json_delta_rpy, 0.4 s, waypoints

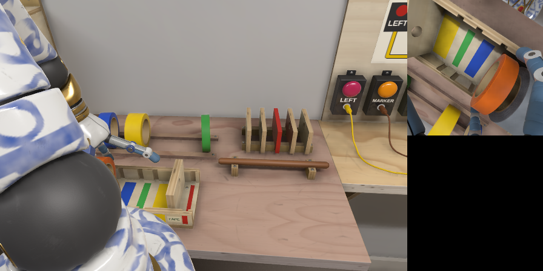R 353 107 82, 0 -29 -96, -1 96 -29, 142, tips 0 -112 126, 65 37 146, -65 37 146. Base. Camera -113 -163 527, 81 11 -58, 11 -99 -4

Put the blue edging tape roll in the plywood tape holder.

{"arm": {"position": {"x": 5.5, "y": 2.2, "z": 34.2}, "thumb": {"thumb_x": 0.0, "thumb_y": 0.7, "thumb_z": 0.5}, "index": {"index_x": -0.2, "index_y": 0.0, "index_z": 0.0}, "middle": {"middle_x": 0.4, "middle_y": 0.5, "middle_z": 0.0}}, "base": {"forward": -0.1, "left": 0.1, "turn_left": 0.0}}
